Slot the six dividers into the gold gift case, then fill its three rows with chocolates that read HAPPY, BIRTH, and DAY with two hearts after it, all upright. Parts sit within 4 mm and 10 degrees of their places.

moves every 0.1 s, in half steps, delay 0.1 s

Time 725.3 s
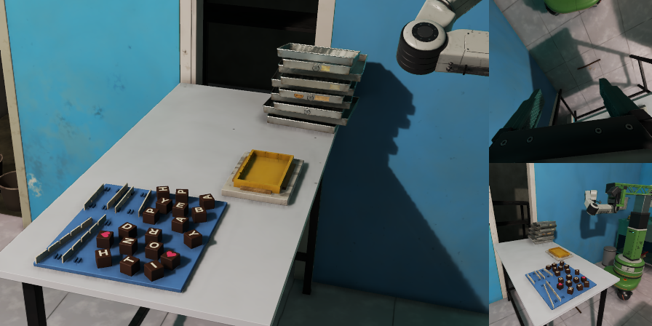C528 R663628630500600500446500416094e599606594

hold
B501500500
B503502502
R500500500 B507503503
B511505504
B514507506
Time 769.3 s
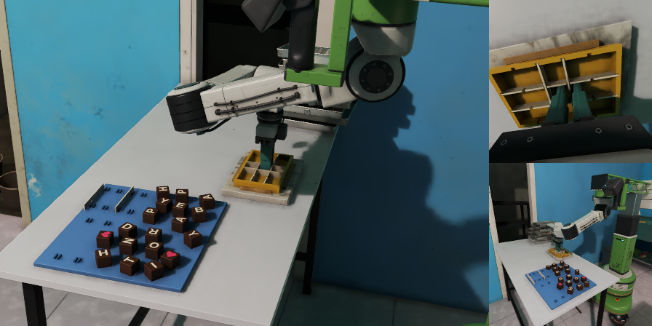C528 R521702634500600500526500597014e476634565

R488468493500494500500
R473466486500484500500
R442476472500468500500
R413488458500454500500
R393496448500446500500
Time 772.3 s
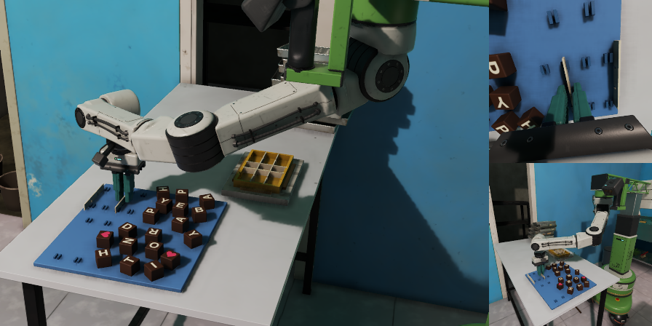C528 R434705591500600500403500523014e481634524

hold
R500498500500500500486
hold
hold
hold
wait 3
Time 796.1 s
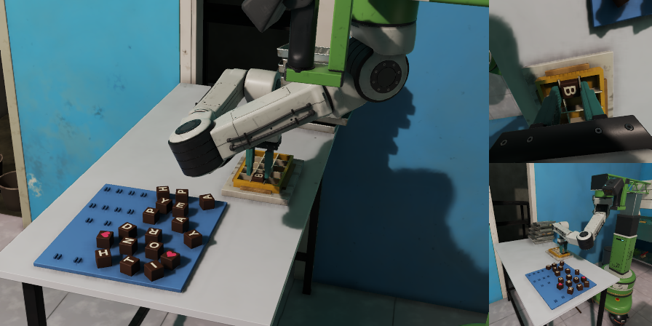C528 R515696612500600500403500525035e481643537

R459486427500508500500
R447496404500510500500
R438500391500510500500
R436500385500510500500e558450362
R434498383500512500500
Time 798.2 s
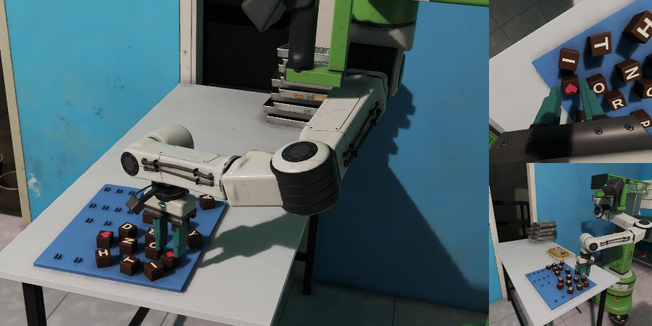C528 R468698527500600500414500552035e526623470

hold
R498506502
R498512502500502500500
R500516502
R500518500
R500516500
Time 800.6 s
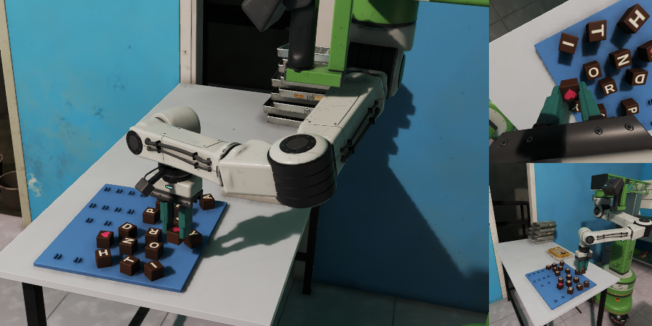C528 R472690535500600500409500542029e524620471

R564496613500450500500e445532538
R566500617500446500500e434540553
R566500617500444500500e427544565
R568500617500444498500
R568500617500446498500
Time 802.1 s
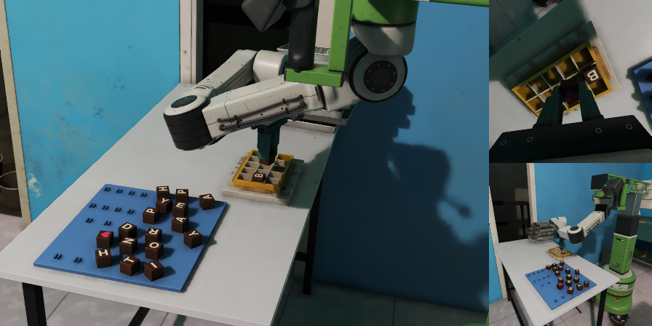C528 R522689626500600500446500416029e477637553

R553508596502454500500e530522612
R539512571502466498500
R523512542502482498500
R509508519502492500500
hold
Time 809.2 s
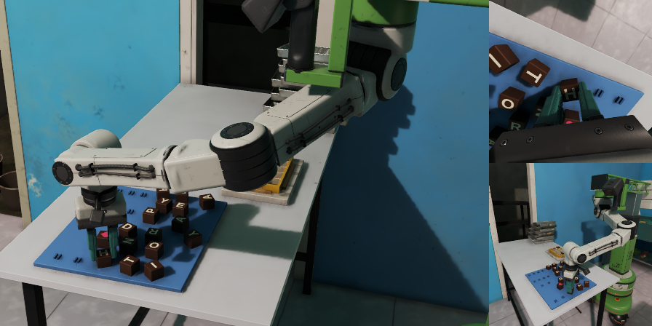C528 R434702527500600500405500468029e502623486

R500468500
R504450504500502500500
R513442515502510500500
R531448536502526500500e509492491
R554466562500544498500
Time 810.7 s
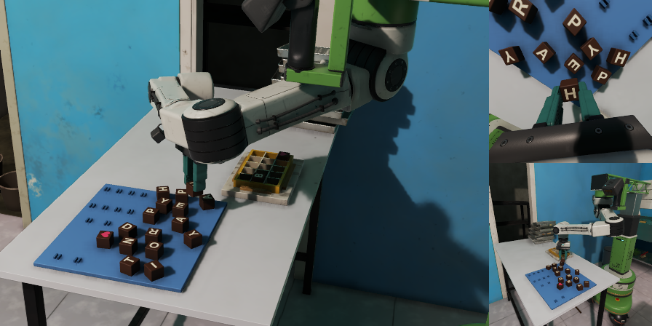C528 R479689582499600500448500586029e490618499

R593500607502576498500
R589500607502576500500
R581504596500568500500
R570508581500558500500
R546510553500538498500
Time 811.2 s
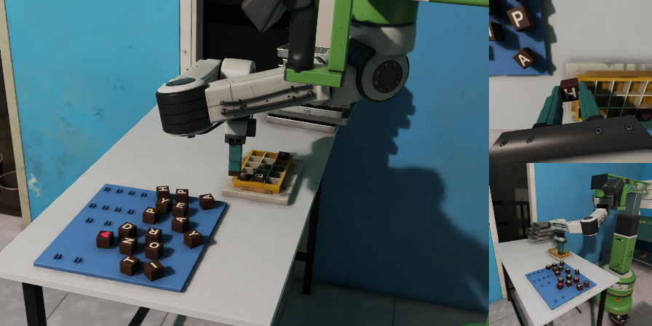C528 R502689609500600500512500599029e475619529

R524510530500520498500
R507506511
R502502502502502500500
hold
hold
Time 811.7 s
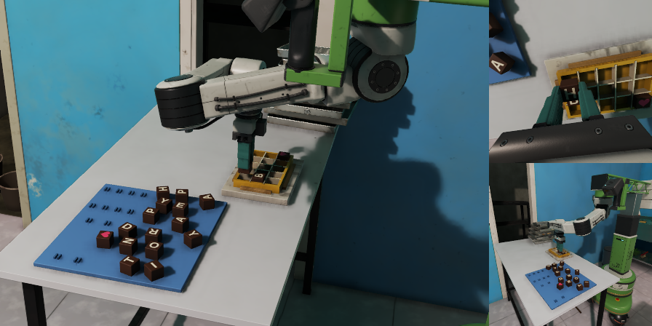C528 R507691615500600500526500597029e473622540

hold
R500510500
R500520500500498502500
R500528500e502508506
R500530500
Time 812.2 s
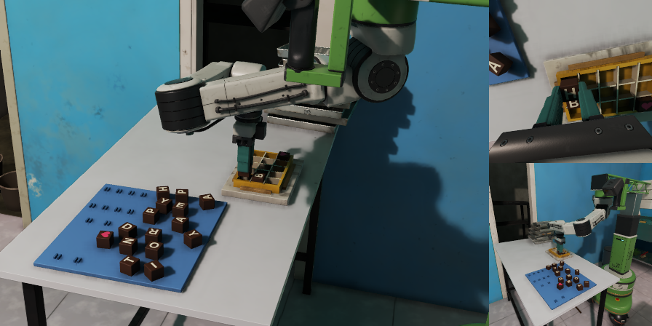C528 R507694615500600500525500597029e474623540

R500526500
R500518500
R500508500
hold
hold
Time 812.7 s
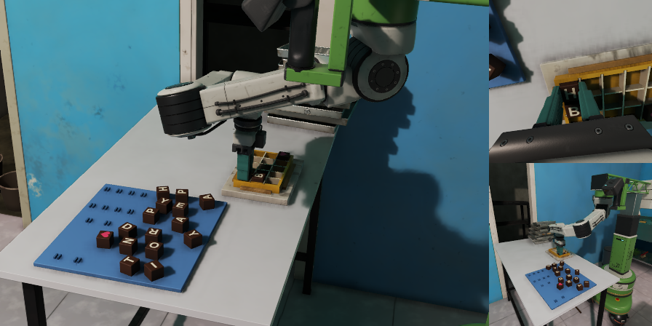C528 R507699615500600500525500597029e474625540

hold
R500500500500500500511
hold
hold
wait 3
R500492500
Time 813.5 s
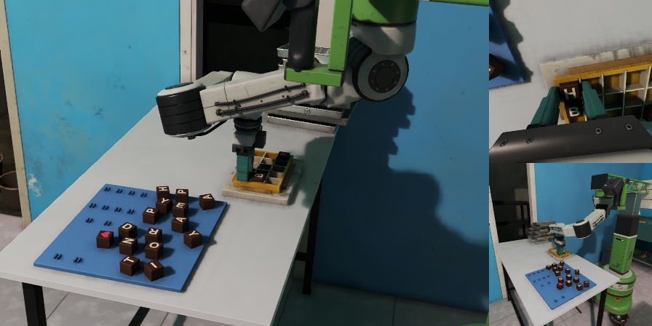C528 R507699615500600500525500597040e474625540

R500480500
R492470495500498500500
R479466488500496500500
R452472472500490500500
R421486458500484500500
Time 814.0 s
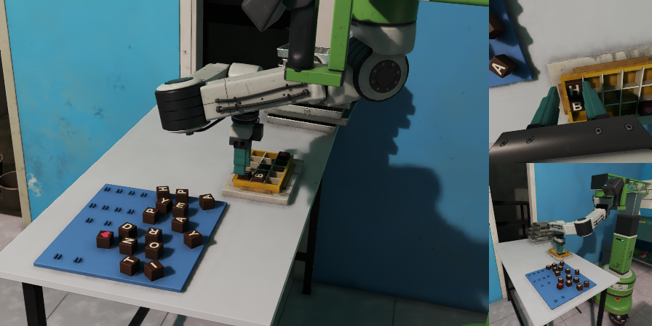C528 R503693613499600501523500597040e474622538

R398498445500478500500
R386506438500476500500
R388514440500476500500e523494431
R400522447500480500500e520500451
R427522459500484500500e514506471
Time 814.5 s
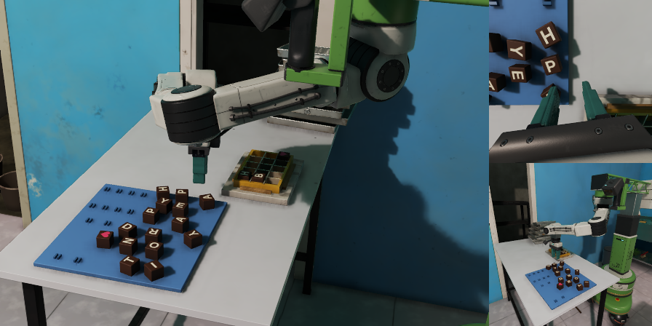C528 R477694599500600500503500600040e479619519

R458518475500490500500e507504486
R483510491e502504496
R494502498
hold
hold
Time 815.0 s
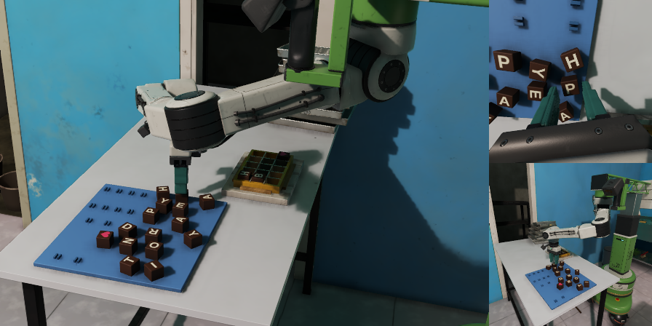C528 R468698594500600500498500600040e481620514

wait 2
R502510500
R502522500
R502524500
R500518500500498500500
R500510500
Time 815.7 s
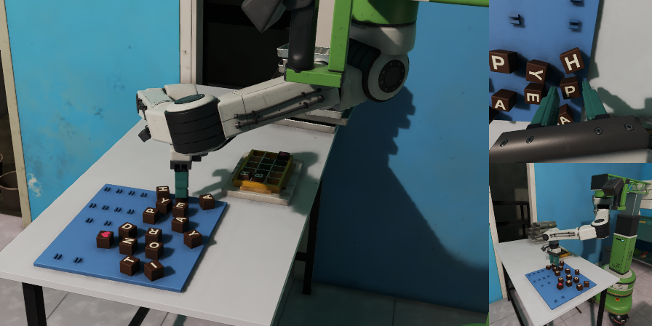C528 R469701594500600500498500600040e481622515

hold
hold
hold
R500498500500500500487
hold
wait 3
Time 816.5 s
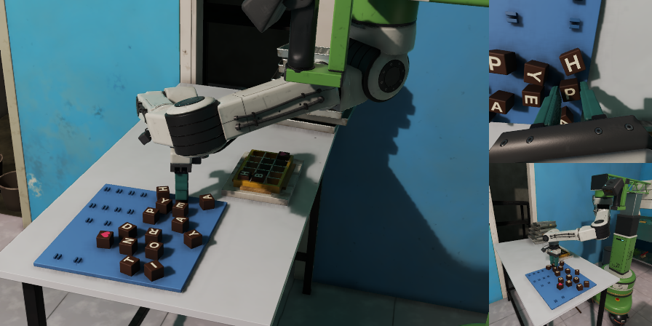C528 R469702594500600500497500600030e481623515

hold
R500492500
R500476500
R504458502
R510442507500502500500
R528444524500506500500e487464519
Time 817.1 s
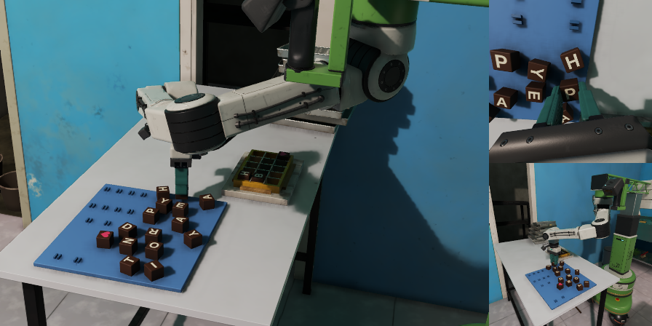C528 R469698594500600500497500600029e481621514

R553458548500510500500
R579476572500516500500
R598490585500520500500
R608498594500520500500
R609500596500520500500e477512625
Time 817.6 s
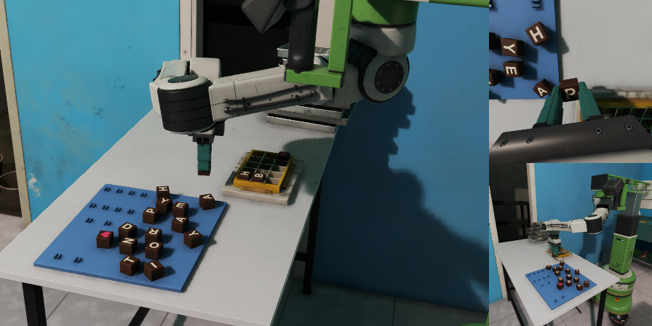C528 R484689608500600500508500600029e476617527

R604502592500520500500e485510627
R592508583500518500500e494514616
R570512561500514498500
R543512537500508498500
R519508515500504500500
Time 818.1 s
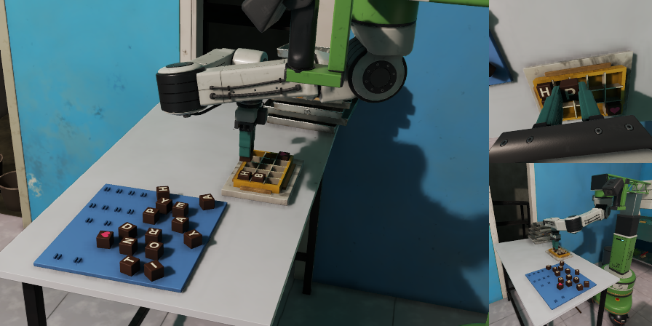C528 R509690630500600500524500597029e472620557

R506504504
hold
R500500500
hold
R500500500
R500508500502500500500
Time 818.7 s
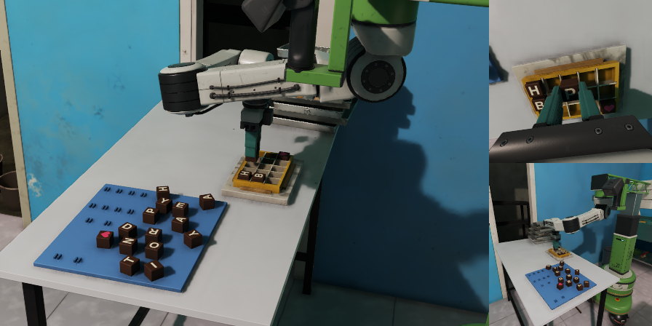C528 R511691632500600500526500597029e473622560

R500520500
R500528500
R500530500
R500526500
R500518500
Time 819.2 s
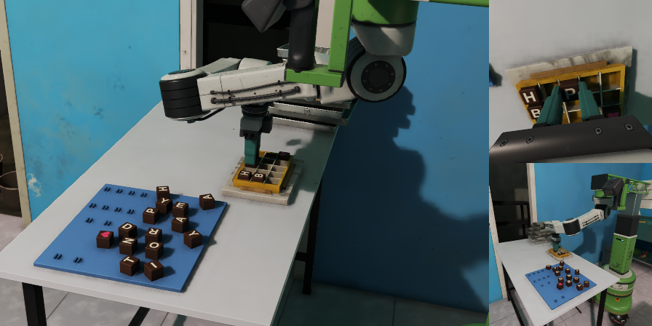C528 R511697632500600501526499597029e473625560

R500508500
hold
hold
R500500498500500500511
hold
hold
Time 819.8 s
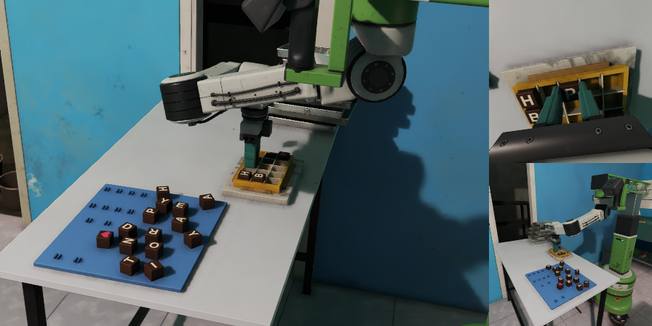C528 R511699632500600501526499597029e474626559

hold
hold
hold
R500496502
R500486502
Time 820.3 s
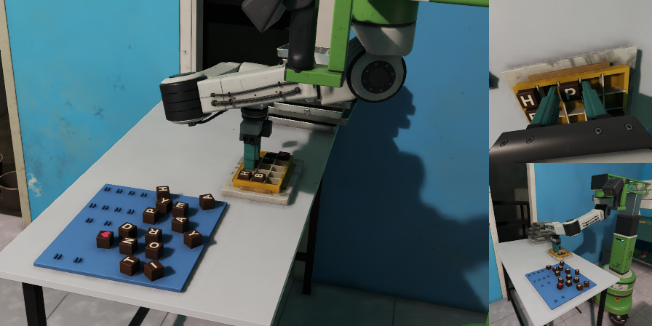C528 R511699632500600501526499597040e474626559

R498476498
R491468491500498500500
R477468484500494500500
R450478468500488500500e494476447
R423490450500482500500e497478424
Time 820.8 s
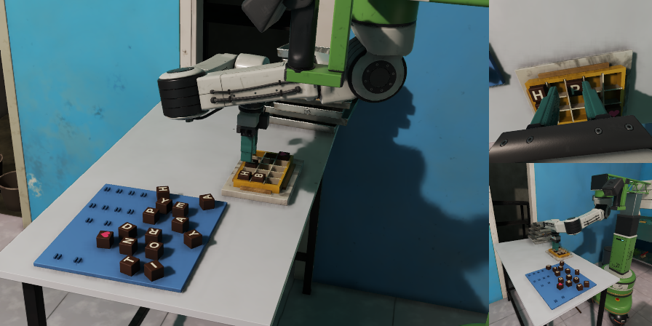C528 R508693630500600501523499597040e473623557

R404498439500476500500
R396500434498474500500
R393500430498474500500
R393500430500474500500
R393506430500474500500e517492427
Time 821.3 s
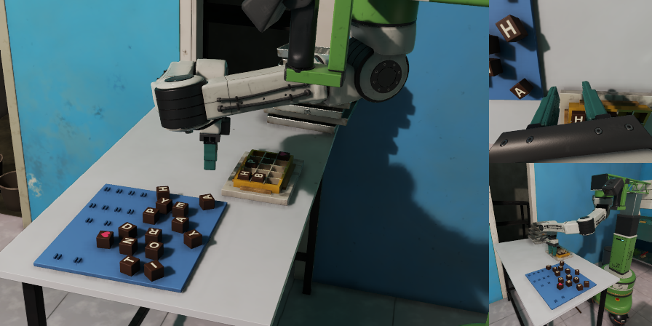C528 R482692613500600500501500600040e474620534

R397512432500474500500e516492443
R408518441500478500500e515504457
R425522453500482502500e512512473
R452518470500488502500
R477512484
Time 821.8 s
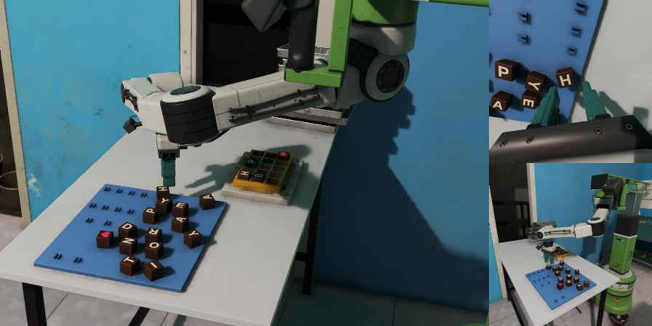C528 R459697598500600500481500598040e478620520

R492504495
hold
R500498500
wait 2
R502510500
R502522500
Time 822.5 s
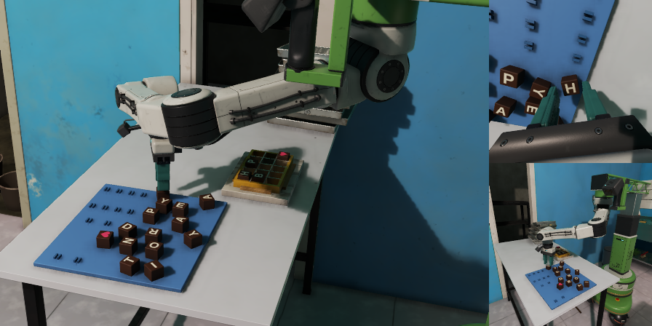C528 R457698597500600500480500598040e479621519

R502524500
R500518500500498500500
R500510500
hold
hold
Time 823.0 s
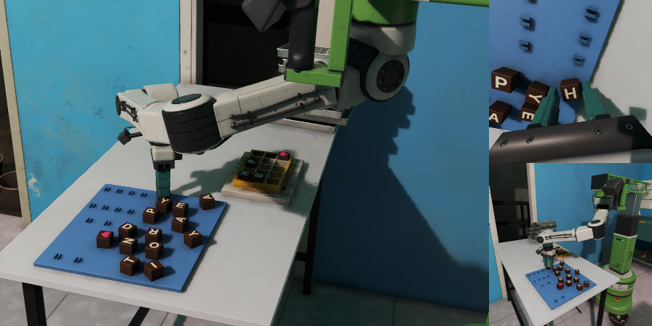C528 R457702597500600500479500598040e479624520

hold
R500500500500500500487
hold
hold
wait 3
R500490500
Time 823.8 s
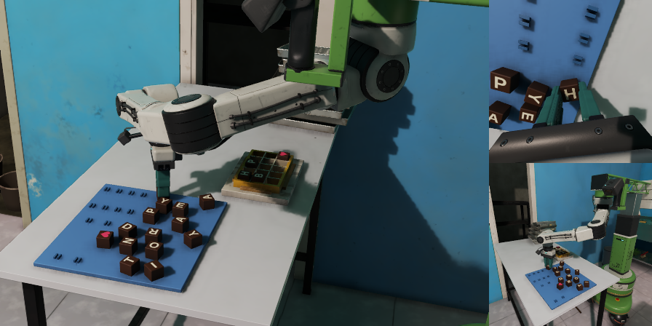C528 R457702597500600500479500598030e479624520

R500476500
R504458502
R508444507500502500500e494464500
R527444520500506500500
R553456538500512500500
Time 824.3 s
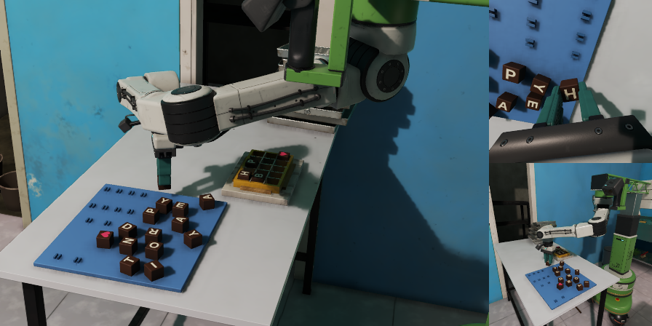C528 R458693598500600500480500598029e479619519

R580476558500516498500
R599488573500518500500e479496563
R610498582500522500500
R614500584500522500500
R614500584500522500500
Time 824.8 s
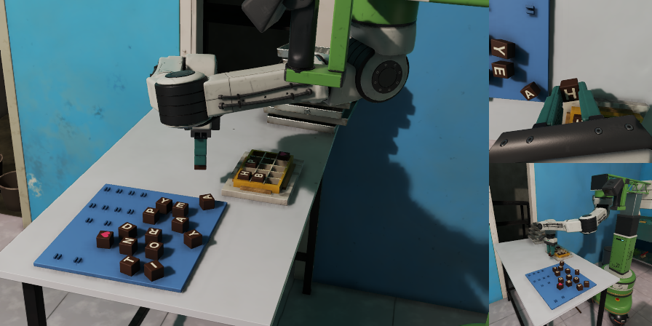C528 R481689615500600500496500600029e474616531

R614500584500522500500e490508614
R614500584500522498500e497506622
R614500584500522498500
R609502578500522500500
R595506569500520500500
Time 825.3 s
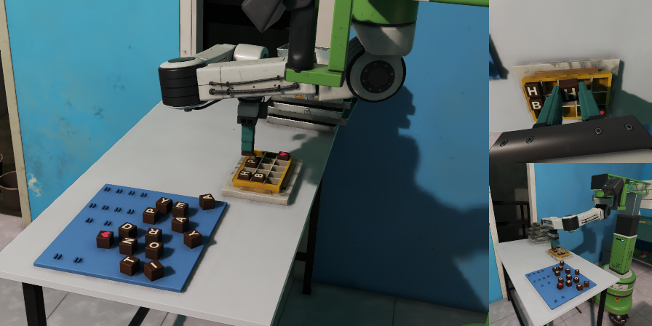C528 R511689637500600500516500599029e472619561

R572510553502514500500
R544512531502508500500
R519508513
hold
hold
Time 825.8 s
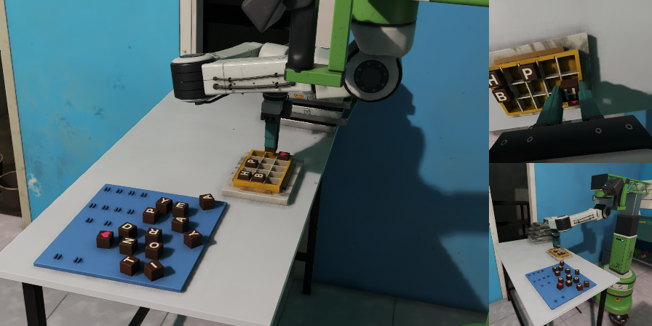C528 R524691647500600500525500597029e477623580

R500500500
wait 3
R500508500
R498520500
R498528500
R500532498e504510502
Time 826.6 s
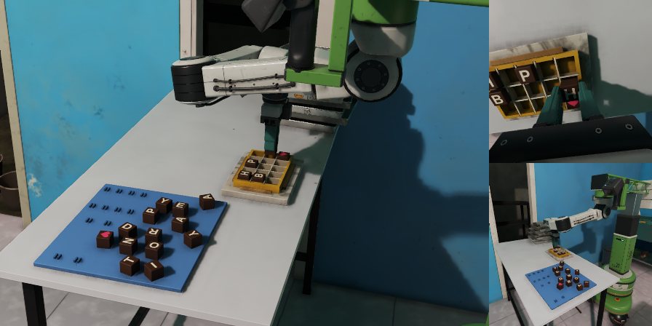C528 R524694647500600501525500597029e477624580

R500526498
R500516500
R500508500
hold
hold
